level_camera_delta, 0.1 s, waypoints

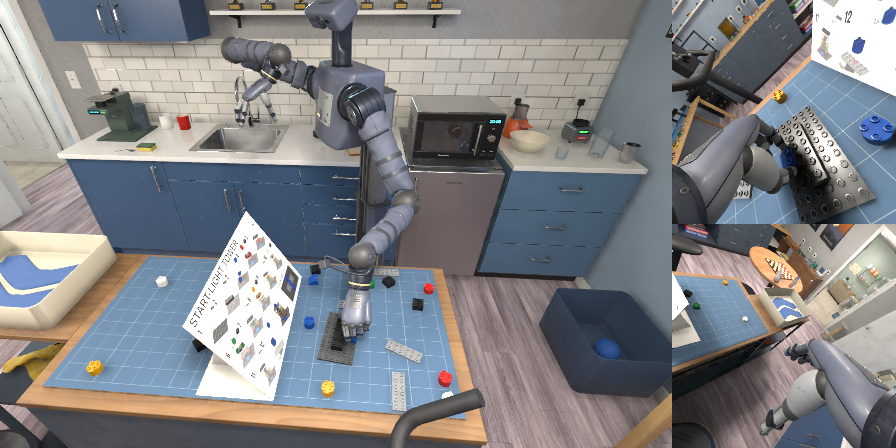R -272 372 1153, 0 100 0, -91 0 -41, 96, tips 15 -12 123, 21 106 124, 4 106 125, -13 107 122, -28 104 102. L 34 783 587, 1 100 0, 18 0 98, 14, tips 15 -26 124, 15 -65 125, 6 -45 63, -10 -43 56, -22 -42 51. Base. Camera 819, 0 57 82, 100 1 0

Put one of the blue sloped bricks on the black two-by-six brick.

R499500496500500500500 L500504500500501501487t500501500i501500500m500501501r500500500l501500501 B500500500
